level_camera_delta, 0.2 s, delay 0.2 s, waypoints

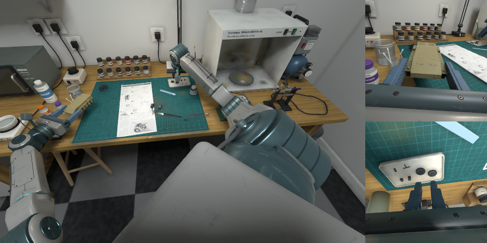R -39 514 807, -11 86 50, -99 -6 -13, 15. L -495 500 509, 31 7 95, 95 0 -31, 68. Camera 582, 0 75 66, 100 0 0

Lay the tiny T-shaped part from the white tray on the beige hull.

R538520506503497495500 L500500500499499501495
